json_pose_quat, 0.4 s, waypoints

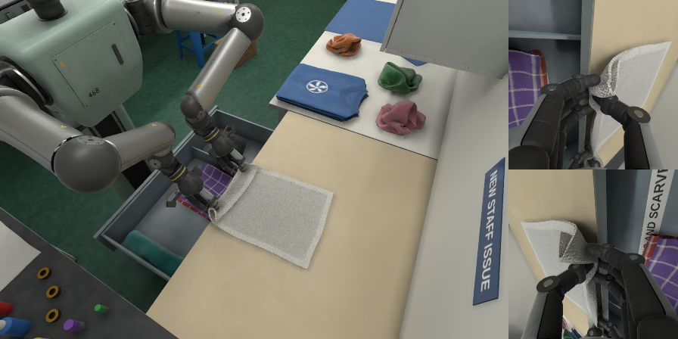R 478 -71 807, 64 2 -76, -76 2 -64, 2, tips 0 -8 144, 23 -1 143, 0 12 147, -23 3 144. L 479 102 805, 64 -2 -77, 77 1 64, 2, tips 0 8 142, 23 0 142, 0 -12 146, -23 -2 143. Base. Camera 832 -359 1592, -32 49 -81, 87 49 -4
{"right": {"position": [0.478, -0.071, 0.807], "rotation": [0.251, -0.661, 0.667, -0.234], "gripper": 0.002, "thumb": [0.000, -0.008, 0.144], "index": [0.023, -0.001, 0.143], "middle": [0.000, 0.012, 0.147], "ring": [-0.023, 0.003, 0.144]}, "left": {"position": [0.479, 0.102, 0.805], "rotation": [0.246, 0.665, 0.666, 0.232], "gripper": 0.002, "thumb": [0.000, 0.008, 0.142], "index": [0.023, 0.000, 0.142], "middle": [0.000, -0.012, 0.146], "ring": [-0.023, -0.002, 0.143]}, "base": [0.000, 0.000, 0.000]}

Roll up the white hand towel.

{"right": {"position": [0.483, -0.073, 0.817], "rotation": [0.202, -0.675, 0.684, -0.187], "gripper": 0.000, "thumb": [0.000, 0.011, 0.133], "index": [0.023, -0.003, 0.142], "middle": [0.000, -0.004, 0.141], "ring": [-0.023, -0.002, 0.141]}, "left": {"position": [0.484, 0.103, 0.816], "rotation": [0.197, 0.680, 0.682, 0.184], "gripper": 0.000, "thumb": [0.000, -0.010, 0.133], "index": [0.023, 0.002, 0.141], "middle": [0.000, 0.002, 0.141], "ring": [-0.023, 0.002, 0.141]}}
